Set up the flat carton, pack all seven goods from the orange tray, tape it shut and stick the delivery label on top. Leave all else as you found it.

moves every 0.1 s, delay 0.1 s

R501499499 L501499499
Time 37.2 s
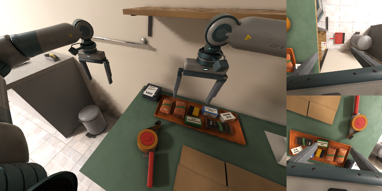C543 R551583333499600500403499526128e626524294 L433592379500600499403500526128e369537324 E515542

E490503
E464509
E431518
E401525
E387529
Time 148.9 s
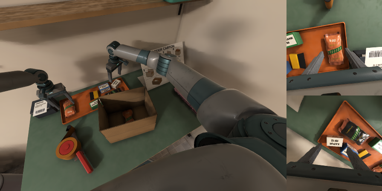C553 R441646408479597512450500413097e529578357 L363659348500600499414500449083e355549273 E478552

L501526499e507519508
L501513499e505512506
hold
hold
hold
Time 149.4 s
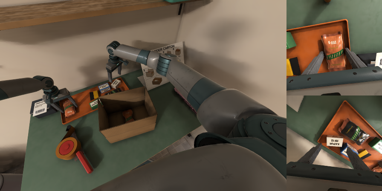C553 R441646408479597512450500413097e529578357 L363669348500600500414500449083e357555275 E478552

L501498499500500500460
L501498499500500500460
L501498499500500500469
hold
hold
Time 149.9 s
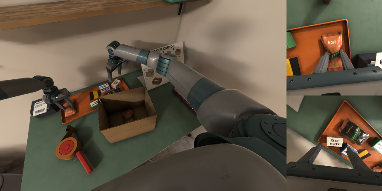C553 R441646408479597512450500413097e529578357 L363668348500600500414500449039e357555275 E478552

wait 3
L501497499
L502485499
L503470499501501500500
L507453499504503499500
L511442498506505498500e487468482
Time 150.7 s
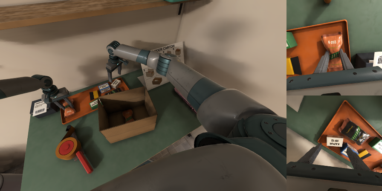C553 R441646408479597512450500413097e529578357 L363665348500600500414500449038e356553274 E478552

L520436496508507497500e486462477
L528435494508508497500
L538438492508507497500
L544441490507507497500
L550445489506506497500
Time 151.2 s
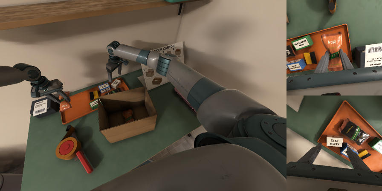C553 R441646408479597512450500413097e529578357 L369645347503600509410507456038e350539264 E478552

L554449488505506498500e501471492
L557454486504505499500e506470499
L560457486503505499500
L563462486502504499500
L564465486501504499500
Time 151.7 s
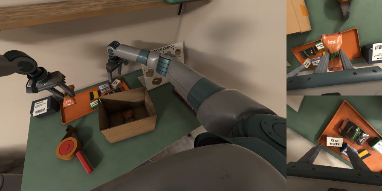C553 R441646408479597512450500413097e529578357 L391623343506598517407512465038e350526260 E478552

L566470485500503500500
L567473485499503500500e525476526
L569477485498502501500e530475531
L570480486498502501500e535476535
L571485485497502502500e539479538
